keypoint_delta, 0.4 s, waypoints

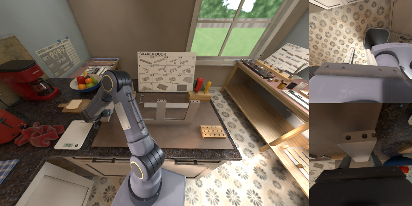R -364 614 522, 1 70 71, -100 1 1, 57. L -313 468 -332, 0 100 0, 28 0 96, 36. Base. Head -73 45. Camera 1594, 0 70 71, 100 0 0

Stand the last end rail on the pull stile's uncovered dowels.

R524472486489470526520512492 L500500500500500500500500500 B500500500
